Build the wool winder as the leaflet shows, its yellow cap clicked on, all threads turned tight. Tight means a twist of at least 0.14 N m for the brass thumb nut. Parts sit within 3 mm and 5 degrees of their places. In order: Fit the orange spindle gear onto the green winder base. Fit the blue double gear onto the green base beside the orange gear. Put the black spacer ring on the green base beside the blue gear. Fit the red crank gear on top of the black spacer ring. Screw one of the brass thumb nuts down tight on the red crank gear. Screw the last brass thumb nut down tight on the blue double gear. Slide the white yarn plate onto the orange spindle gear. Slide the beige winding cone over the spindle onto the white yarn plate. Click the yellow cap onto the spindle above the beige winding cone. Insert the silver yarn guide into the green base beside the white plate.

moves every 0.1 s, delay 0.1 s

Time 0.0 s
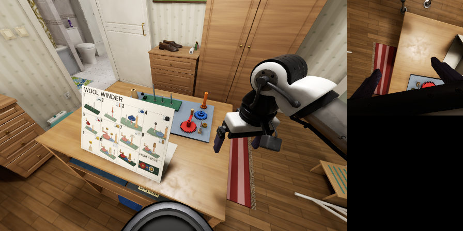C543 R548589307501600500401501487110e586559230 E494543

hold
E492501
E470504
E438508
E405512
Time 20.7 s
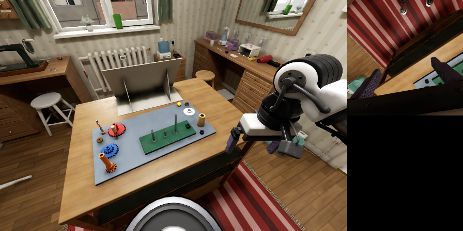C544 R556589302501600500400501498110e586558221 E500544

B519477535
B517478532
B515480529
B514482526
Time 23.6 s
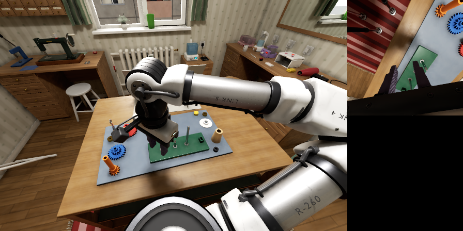C544 R484594304501600500421500562034e570544294 E500544

R437513504500517500500e440514575
R438514503500517500500e436515564
R441515503500516501500e438509547
R447515503500514501500e444507534
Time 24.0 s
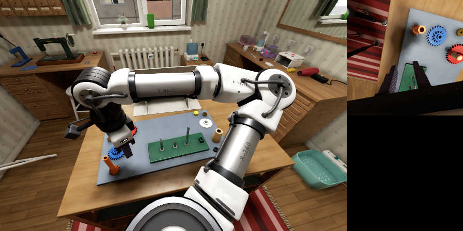C544 R457599305501600500439501579034e544548321 E500544

R460514502501510500500e457512526
R474512502501507500500e472510516
R488508502
R496503501500501501500
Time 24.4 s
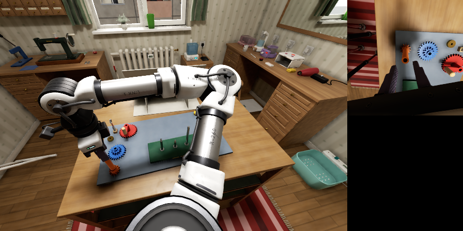C544 R443604305501600500451500587034e530551328 E500544

hold
hold
R501513498
R502527497
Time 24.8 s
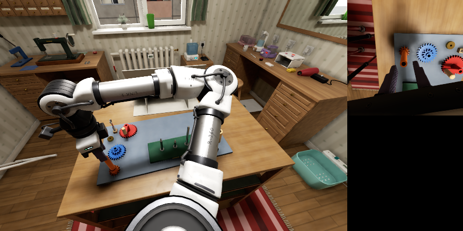C544 R442605305500600500451500587034e530552328 E500544

R501529498
R500523499
R500513500
hold
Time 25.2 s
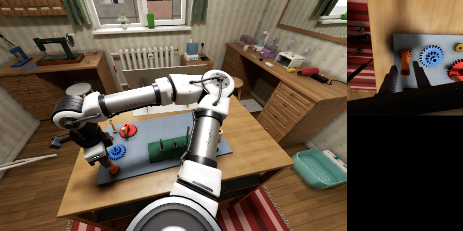C544 R443616305500600500451500587034e530556330 E500544

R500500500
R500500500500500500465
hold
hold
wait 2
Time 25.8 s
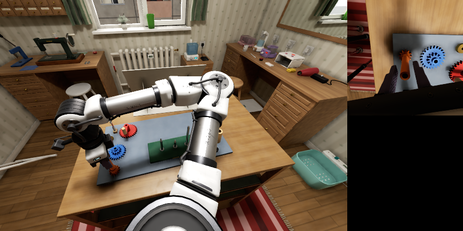C544 R443617305500600500451500587025e530556330 E500544

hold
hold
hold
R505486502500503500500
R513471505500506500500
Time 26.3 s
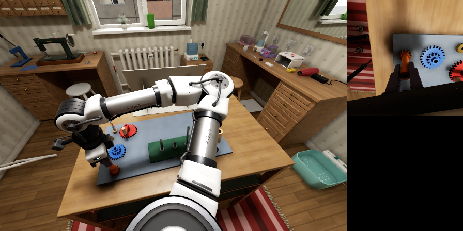C544 R443616305500600500451500587017e531555329 E500544

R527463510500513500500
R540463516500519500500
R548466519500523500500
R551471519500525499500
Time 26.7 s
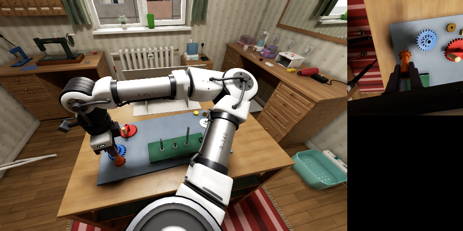C544 R456601310499600500471500596017e549550318 E500544

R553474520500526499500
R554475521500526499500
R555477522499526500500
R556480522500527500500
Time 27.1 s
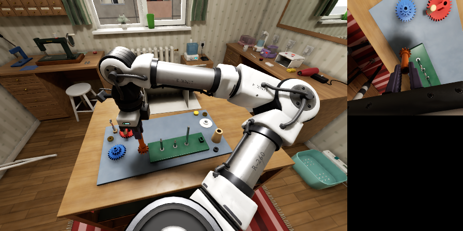C544 R478589319500600500510500600016e568549301 E500544

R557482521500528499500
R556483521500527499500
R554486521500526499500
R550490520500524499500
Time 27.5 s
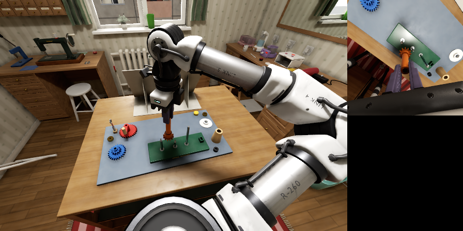C544 R502581329499600500548500587016e579550284 E500544

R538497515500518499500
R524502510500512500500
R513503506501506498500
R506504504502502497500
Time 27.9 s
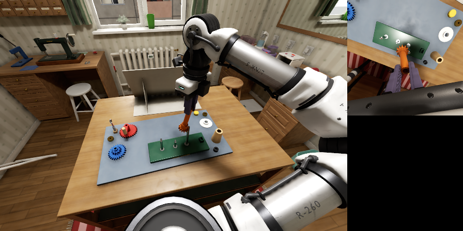C544 R516579334497600498568503573018e582551278 E500544

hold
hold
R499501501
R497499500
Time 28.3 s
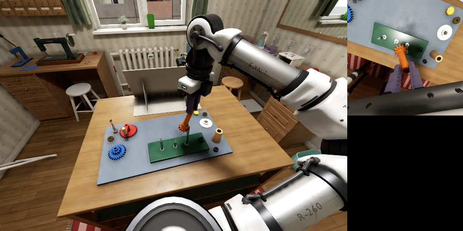C544 R516580334497600499568503573018e582550278 E500544

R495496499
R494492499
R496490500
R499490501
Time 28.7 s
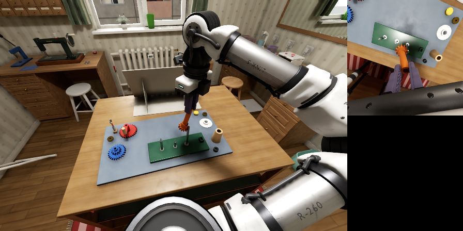C544 R514577334499600500569501573017e581548278 E500544

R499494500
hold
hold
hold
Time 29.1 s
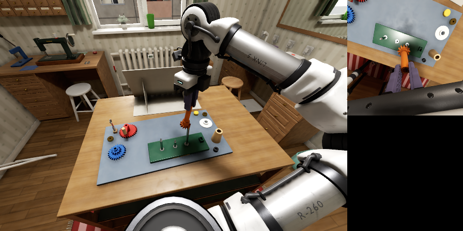C544 R514575334500600500568500573016e580547278 E500544

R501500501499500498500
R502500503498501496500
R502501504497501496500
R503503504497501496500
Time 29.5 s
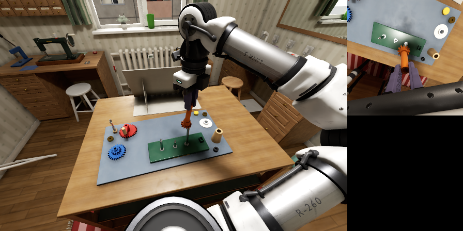C544 R515575335504600498569499572016e578545280 E500544

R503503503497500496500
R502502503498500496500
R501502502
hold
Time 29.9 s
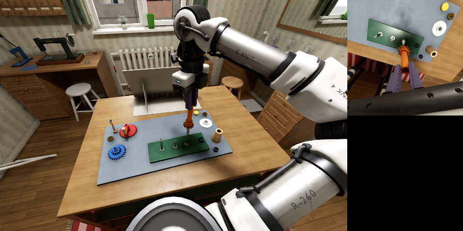C544 R516576336509599495569497572016e577543282 E500544

hold
hold
R500502500
R500504500
R500505500
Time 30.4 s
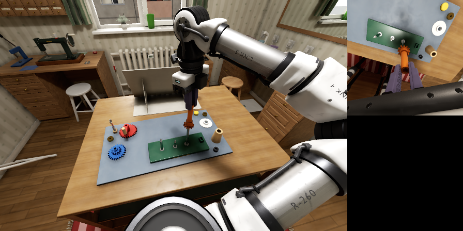C544 R516577336509599495569497572016e577544282 E500544

R500506500
R500507500
R500507500
R500505500
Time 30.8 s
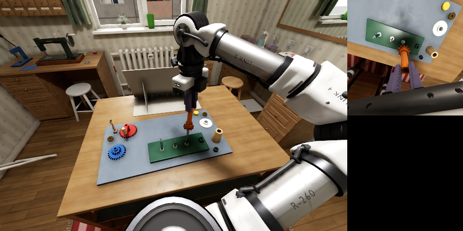C544 R516580336509599495569498572016e578545282 E500544

hold
hold
hold
R500513500
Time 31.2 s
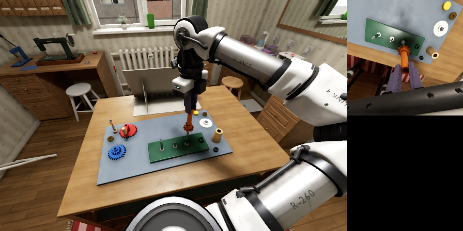C544 R516581336509599495569497572016e578545282 E500544

R500527500
R499536500
R499538500
R500539499
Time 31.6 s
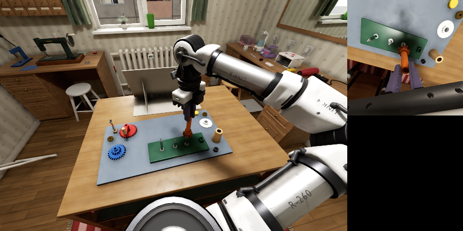C544 R516594336509599495569498572016e580551283 E500544

R500538499
R500529500
R500518500
R499509500
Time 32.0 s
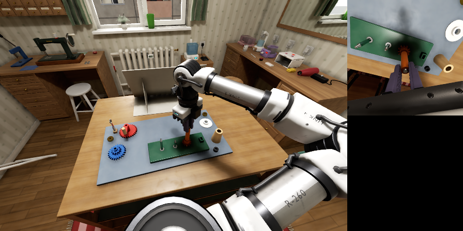C544 R516607336509599495569498572016e582557283 E500544

hold
hold
R500500500
hold
hold
hold
R500500500500500500510
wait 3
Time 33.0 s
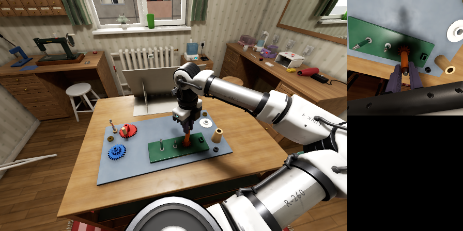C544 R516608336509599495569498572016e582557283 E500544

hold
hold
R500496500
R500486500
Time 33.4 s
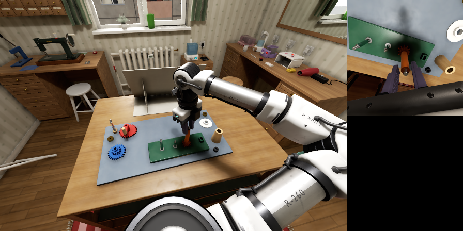C544 R516607336509599495569498572026e582557283 E500544

R497479500500501500508
R490481499500503500500
R478487498501505500500
R461494496501509501500
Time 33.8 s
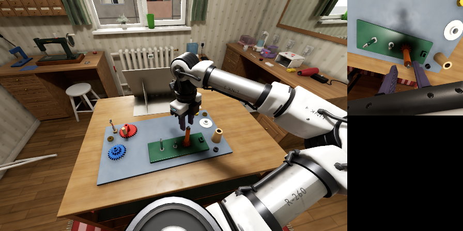C544 R511600335509599495572497569034e579552285 E500544

R448500494502513501500
R442506494502514501500e473488535
R440510493502514501500e471501542
R440512494502514502500e468506544
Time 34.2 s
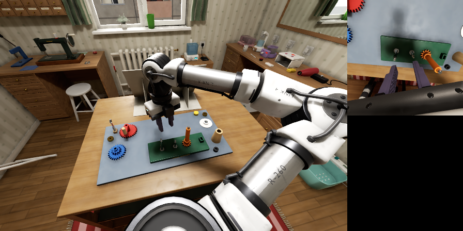C544 R487602332507600496584496553034e568548300 E500544

R440513494502515502500e463511545
R441515493502515502500e460506540
R442518493502514502500e457507537
R443519494502514502500e454513536
